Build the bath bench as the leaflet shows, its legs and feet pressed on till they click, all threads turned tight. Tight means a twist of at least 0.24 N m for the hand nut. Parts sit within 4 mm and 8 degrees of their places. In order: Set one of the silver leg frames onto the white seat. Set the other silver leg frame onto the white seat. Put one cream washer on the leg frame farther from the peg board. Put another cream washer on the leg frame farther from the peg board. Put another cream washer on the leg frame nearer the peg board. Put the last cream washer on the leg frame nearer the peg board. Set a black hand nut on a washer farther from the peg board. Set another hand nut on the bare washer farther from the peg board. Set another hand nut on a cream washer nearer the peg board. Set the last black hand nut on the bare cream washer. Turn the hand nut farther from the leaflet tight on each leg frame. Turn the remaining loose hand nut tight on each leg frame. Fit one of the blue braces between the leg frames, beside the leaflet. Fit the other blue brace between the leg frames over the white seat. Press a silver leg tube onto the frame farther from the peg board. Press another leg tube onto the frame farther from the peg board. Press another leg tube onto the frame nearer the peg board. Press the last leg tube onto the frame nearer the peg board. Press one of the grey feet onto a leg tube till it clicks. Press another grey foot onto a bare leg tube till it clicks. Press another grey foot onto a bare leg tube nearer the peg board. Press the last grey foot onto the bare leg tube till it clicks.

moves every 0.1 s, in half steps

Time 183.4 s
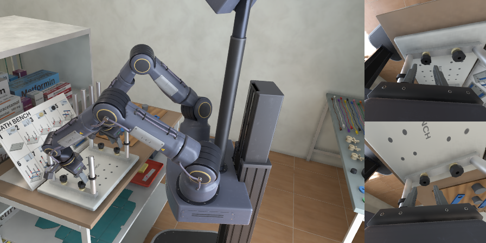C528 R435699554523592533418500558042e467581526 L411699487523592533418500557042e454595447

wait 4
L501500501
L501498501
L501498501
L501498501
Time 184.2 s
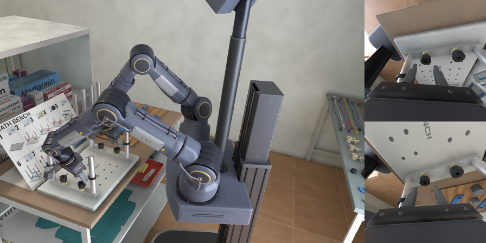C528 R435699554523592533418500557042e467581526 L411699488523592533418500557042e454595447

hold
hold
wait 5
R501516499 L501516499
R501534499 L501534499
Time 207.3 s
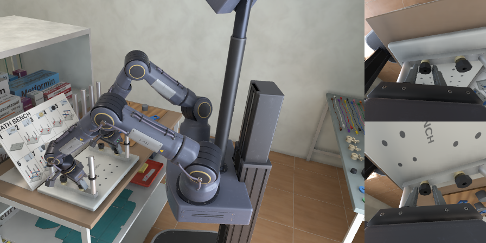C528 R435708553523592533418500557037e462587525 L411708488522592533418499557037e452600449

R501500501
R501500501500502500489 L503500500500502500489
L503498500500504500500
R503498500500512500500 L503498500500514500500
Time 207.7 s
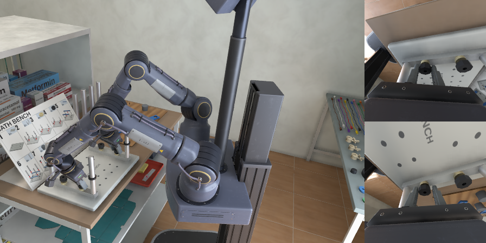C528 R435708553523592532418500558037e462587525 L411708487523592533419500558031e452600449

R503498500501552501500 L503498500500552500500
R503498500501596501500 L504498499500594500500
R503500500500618500500 L503498500500616500494
R501500499500624500500e476522544 L503498500500622500500
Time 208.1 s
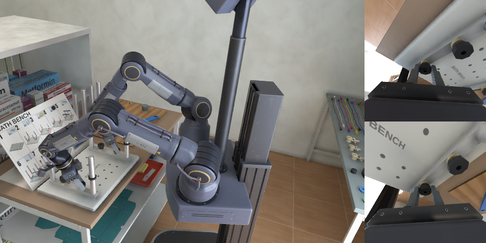C528 R435708553538592512470500595030e458590531 L412708487538592512470500595031e449607454

R501500499501624501494 L501498499500624500500
R501500499501624501500 L501498499500624500500
R501500499501620501500 L501498499500620500500
R501500499500622500500e502492540 L501498499500620500500
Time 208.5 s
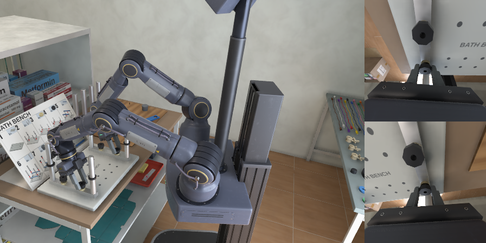C528 R435708552534592479554500584030e456591540 L411708486534592479554500584031e449612465

R500500497500624500500 L501498499500622500500
R499500499500620500500 L499498499500622500500
R499500499500622500500 L499498499500624500500
R497500500500614500500e521474521 L499498501500616500500
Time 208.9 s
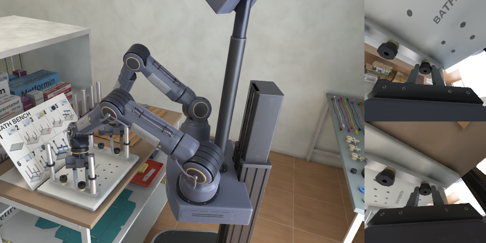C528 R434708552505592460599500514030e459587548 L411708486505592461599500514031e453605471

R500500500500574500500 L500498500500574500500
R501500501 L501498501
hold
R501500501501500499500 L501498501500500500500
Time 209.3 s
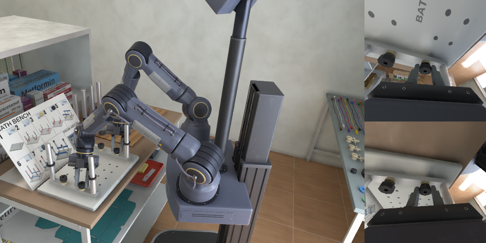C528 R434708552496592460600500492030e461584549 L411708486497592460600500492031e455601471

hold
hold
R503500500500496500510 L503498500500496500510
R503500500500486500506 L503498500500486500506
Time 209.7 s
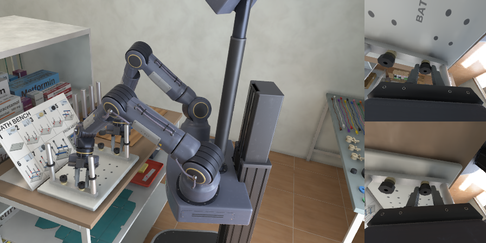C528 R434708552497592460600500493030e461584549 L411708486497592460600500493031e455601471

R503500500500446500500 L503498500500448500500
R504500499501404501500 L503498500501406501500
R506500500501382501500e475532469 L504500499501382501500
R506498500500378500500 L506500500500378500500
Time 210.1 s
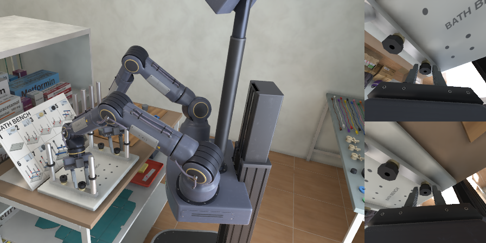C528 R435708553521592467584501555036e458588546 L411708487521592467583501555037e452607470

R504498501501380499500 L506498500500380500500
R503498500501376499500 L504498501500378500500
R504498501500378500500e496512450 L504498501501380501500
R501498501500378500500 L503500500501378501500
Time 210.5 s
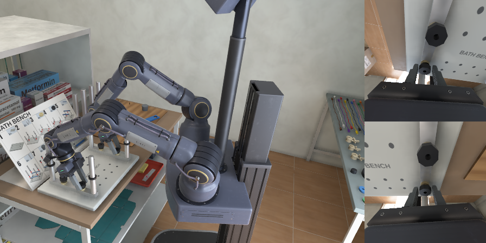C528 R435708553540592495511501599036e456592538 L412708487539592495511500599037e449612463

R503498503501380501500 L503498500501380501500
R501498501501382501500 L501498501500380500500
R501498501500382500500 L501498504500380500500
R499498501501388499500 L500498503500386500500
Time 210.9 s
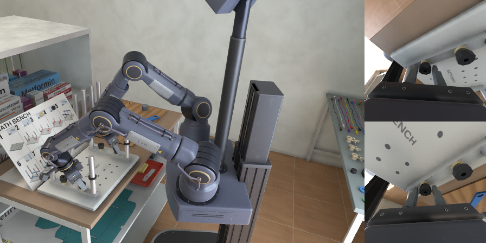C528 R435708553529592527432500573036e460589529 L411708488529592527432500573037e450604453

R499498501500426500500e519488470 L500498500500426500500
R500498500500472500500
R501500501
hold
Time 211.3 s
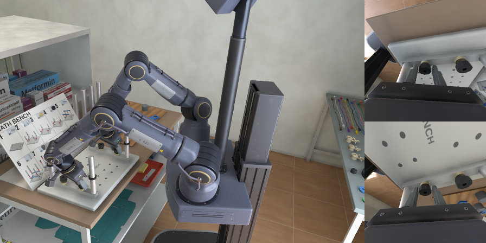C528 R435708553523592533418500557036e462587525 L411708488523592532418500557037e452600450

R503498500501502501489 L503498500501500501490
R503498500501504501500 L503498500501502501500
R503500500500514500500 L503498500500514500500
R503500500500552500500 L503500500500554500500
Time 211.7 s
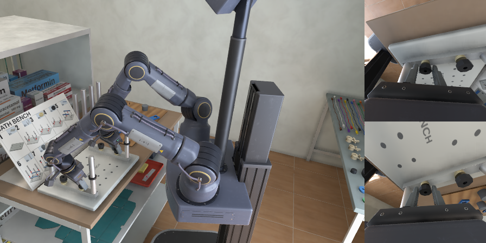C528 R435708553525592531422500563031e462588525 L411708488525592531422500563032e452600450

R503500500499594501500 L503500500500594500500
R503500500499616501500 L504500499500616500500
R501500499500620500500 L501500499500620500500
R501500499500620500494 L501500499500622500494
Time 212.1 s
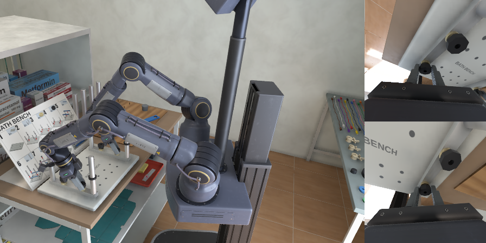C528 R435708553540592503492500600030e457591533 L412708487540592503492500600031e448609457

R501500499500622500500e488506545 L501500499500622500500
R501500499500622500500 L501500499500622500500
R500500497500624500500 L501500499500624500500
R500500497500622500500 L500500497500620500500
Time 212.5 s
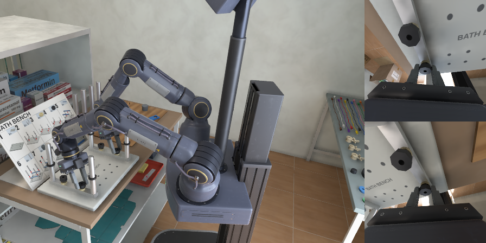C528 R435708552529592472570500572030e456591542 L411708486528592472570500571031e450611467

R499500499501622501500e515478533 L499500499500622500500
R499500499501624501500 L499500499500624500500
R497500500500612500500e521474519 L500500500500614500500
R500500500500572500500 L500500500500574500500
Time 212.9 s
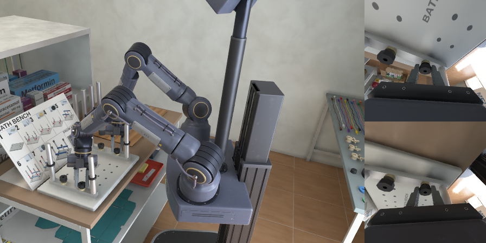C528 R434708552498592460600500496030e460585549 L411708486498592460600500497031e455603471

R501500501500526500500 L501498501500528500500
hold
L501498501500500500500
R501498499500500500500
hold
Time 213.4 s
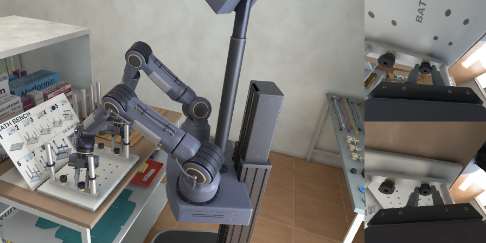C528 R434708552496592460600500491030e461584549 L411708486496592460600500491031e455601471

hold
hold
R503498500500496500510 L501498501500496500510
R501498501500486500506 L503498500500486500506
R503498500500446500500 L503500500500448500500
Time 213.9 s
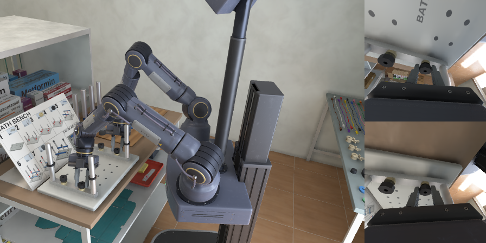C528 R434708552498592460600500495030e461585549 L411708486498592460600500495031e455601471

R503498500501406501500 L503500500500406500500
R503500500501382501500e475532469 L504500499501380501500
R506500500501378499500 L506498500501376501500
R506498500501378499500 L506498500500378500500
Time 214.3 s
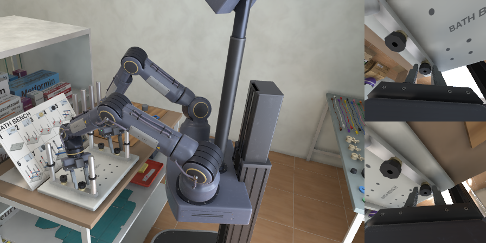C528 R435708553525592469577500564036e457590544 L411708487525592470576500564037e451609469

R503498500500378500500 L504500501500380500500
R504498501500380500500e498512452 L504498501500382500500
R504498501500380500500 L503498500501380501500
R503498503501380501500 L501498501501378501500
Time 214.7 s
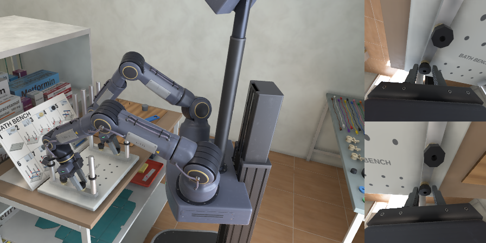C528 R435708553540592500500500600036e457592535 L412708487540592499501500600037e448611460

R500498503501380501500 L501498501500380500500
R500498503500382500500 L501498504500382500500
R500498500501386499500e525482456 L500498500500386500500
R500498500500426500500 L500498500500426500500
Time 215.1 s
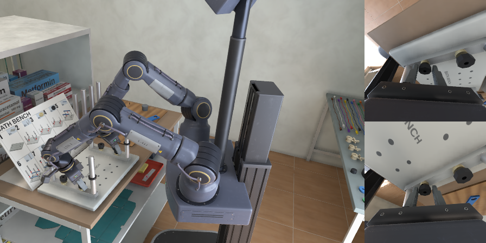C528 R435708554527592530425500566036e461588527 L411708488527592529426500567037e451602451

L501498499500472500500
hold
hold
R503500500501504501490 L503500500500504500489
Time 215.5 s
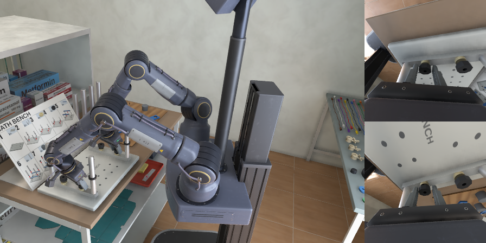C528 R435708553523592532418500557036e462587526 L411708488523592533418500557037e452600450

R503500500501514501500 L503500500500514500500
R503500500500552500500 L503500500500552500500
R503498500500594500500 L503498500501594501500
R503498500500616500500 L503498500500618500500
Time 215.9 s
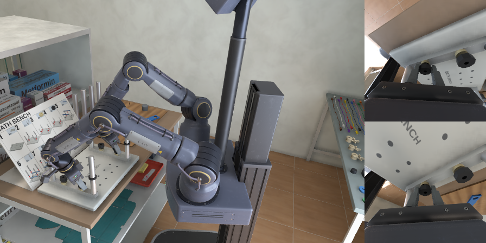C528 R435708553532592523442500582030e459589529 L412708487532592523442500582031e450605452

R503498500500622500495e476522541 L501498499500622500500
R501498499500622500500 L501498499500620500494
R501498499500622500500 L501498499500622500500
R501498499500622500500 L501498499500622500500
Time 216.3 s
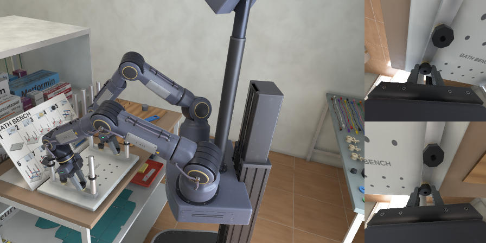C528 R435708553539592490524500597030e456592538 L412708487539592490524500597031e448612463

R501500499500622500500 L500498497500622500500
R500498497500622500500e509484538 L500498497500624500500
R500498497500624500500 L499498499500624500500
R499498499500624500500e520474526 L499498499500622500500
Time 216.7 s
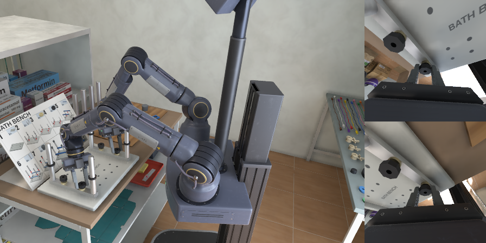C528 R435708552517592464590500544030e458588546 L411708486517592464590500544031e452607470

R499498499500612500500 L499498499500612500500
R500498500500574500500 L500498500500574500500
L501498501500530500500
hold
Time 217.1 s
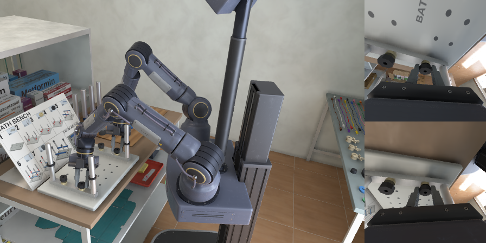C528 R434708552496592460600500492030e461584550 L411708486496592460600501492031e455601471

hold
R500498500500496500510 L503498500500496500510
R501498499500486500506 L503498500500486500506
R501498499500448500500 L503498500500446500500
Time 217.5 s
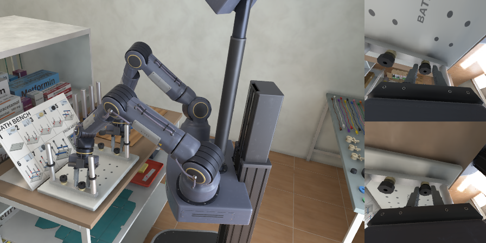C528 R434708552499592460600500499035e461585550 L411708487499592460600500498041e455601471

R504498499500406500500e478528477 L504498499500406500500
R504500499501384499500 L504500499500382500500
R506500500503378500500 L504498499500378500500
R504498501501378501500 L504498499501378501500
